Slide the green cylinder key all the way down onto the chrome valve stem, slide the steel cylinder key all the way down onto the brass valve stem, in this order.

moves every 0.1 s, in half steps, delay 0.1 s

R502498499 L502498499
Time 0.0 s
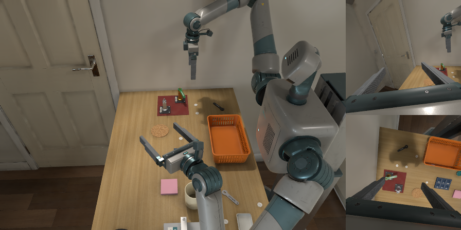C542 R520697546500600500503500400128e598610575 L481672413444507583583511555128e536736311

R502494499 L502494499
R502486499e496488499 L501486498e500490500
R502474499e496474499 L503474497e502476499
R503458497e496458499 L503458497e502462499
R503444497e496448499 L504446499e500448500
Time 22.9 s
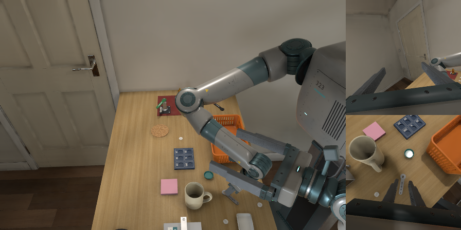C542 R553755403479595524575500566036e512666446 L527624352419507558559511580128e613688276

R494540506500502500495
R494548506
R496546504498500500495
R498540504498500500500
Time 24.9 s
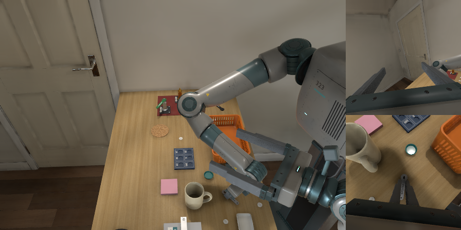C542 R552765404479595524576500565014e514672448 L527624352419507558559511580128e613688276

R495418510500502500500
R493396516500504500500
R484380523500506502500e468418526
R476374534500506502500e467410540
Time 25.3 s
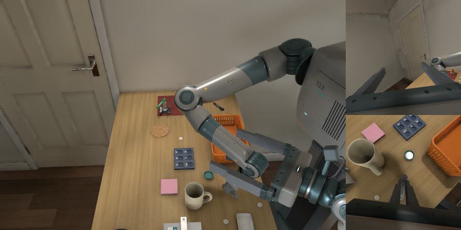C542 R551751405480595524577501564014e510663450 L527624352419507558559511580128e613688276

R465376550500506502500e468404560
R454384565500506500500e470402586
R443396580500506500500
R434408592498506500500
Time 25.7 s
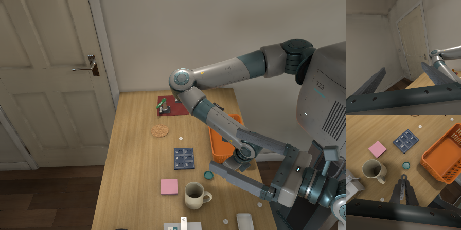C542 R544732414480595523579502562014e505648461 L527624352419507558559511580128e613688276

R427422601500506502500
R425432607500506502500
R423442611500506502500
R420448615500506500500
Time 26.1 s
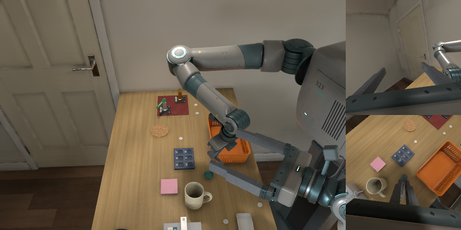C542 R532721429480595523580502559014e505637485 L527624353419507558559511580128e613688276

R422454619500506500500
R422458621500506502500
R424462623500506502500
R426466625500506502500e576474653
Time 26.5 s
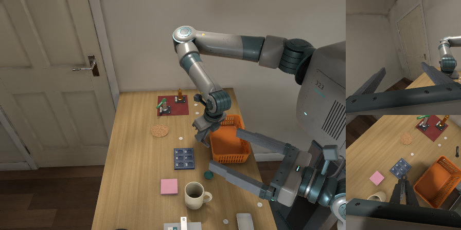C542 R520714448481595523582503557014e513631512 L527624353419507558559511580128e613688276

R429468630500506502500e585478646
R433472632e590484632
R437474634500506502500
R441476636
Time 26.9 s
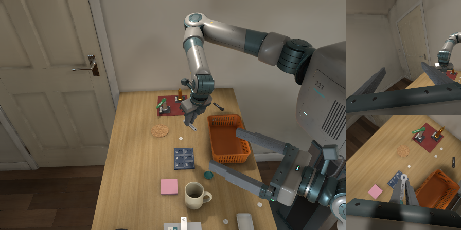C542 R508710468481595523584503555014e527628535 L527624353419507558559511580128e613688276

R447480639500506500500
R453482639500506500500
R463486642502506500500
R470488644502506502500
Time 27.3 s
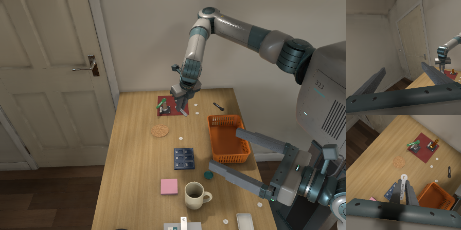C542 R500708490483596523586503552014e544629552 L527624353419507558559511580128e613688276

R478490645502506502500
R486494647502506502500
R496498648502508500500
R504502647502508500500
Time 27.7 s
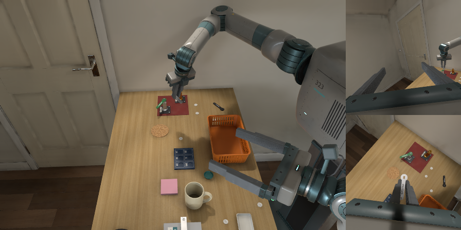C542 R497707512483596524587503549014e560633563 L527624353419507558559511580128e613688276

R515508645502508500500
R521514644502508500500e602524539
R529522642502508500500
R533532638502508500500
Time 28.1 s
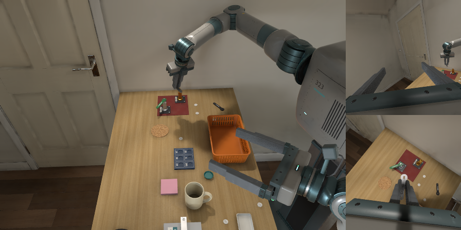C542 R499709535485596525589502545014e577636570 L527624353419507558559511580128e613688276

R538546631502510498500
R538562621502510498500e569516517
R535580603502510498500e549510511
R529596584502510500500e524510504
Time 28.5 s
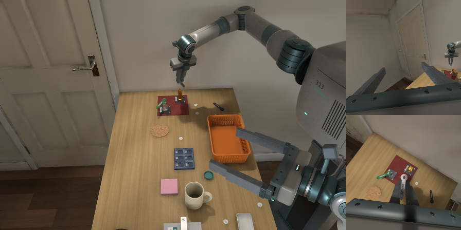C542 R504718555487596526591501541014e588639573 L527624353419507558559511580128e613688276

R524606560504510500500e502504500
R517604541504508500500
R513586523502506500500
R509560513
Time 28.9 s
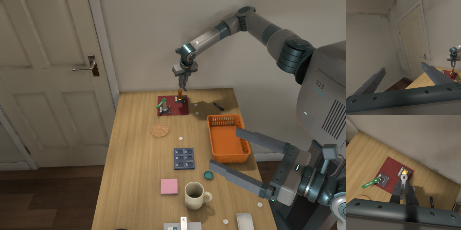C542 R507735563489595529593500536014e588639573 L527624353419507558559511580128e613688276

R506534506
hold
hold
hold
